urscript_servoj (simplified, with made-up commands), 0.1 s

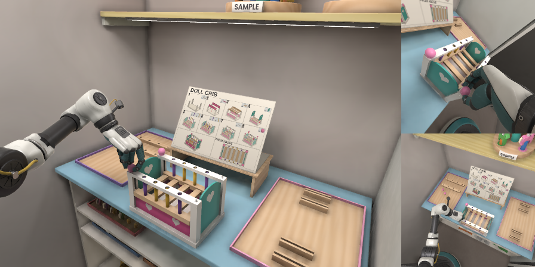R joints 35 -6 63 -42 -101 92, 533 -280 179, 1 1 -100, -9 -100 -1, 18, tips 11 29 123, 24 61 125, 6 63 125, -10 42 56, -22 41 51. Torso joints 440. Base. Camera -99 -637 601, 90 19 -40, 22 -97 3
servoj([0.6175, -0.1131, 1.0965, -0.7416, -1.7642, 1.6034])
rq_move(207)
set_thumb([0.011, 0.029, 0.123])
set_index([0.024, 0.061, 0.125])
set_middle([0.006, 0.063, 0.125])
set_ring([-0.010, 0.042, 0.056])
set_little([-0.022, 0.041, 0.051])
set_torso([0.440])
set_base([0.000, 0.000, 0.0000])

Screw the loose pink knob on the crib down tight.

servoj([0.7961, -0.0940, 0.7961, -0.6290, -1.9310, 2.0469])
rq_move(248)
set_thumb([0.018, 0.039, 0.121])
set_index([0.023, 0.056, 0.123])
set_middle([0.006, 0.057, 0.123])
set_little([-0.021, 0.041, 0.051])
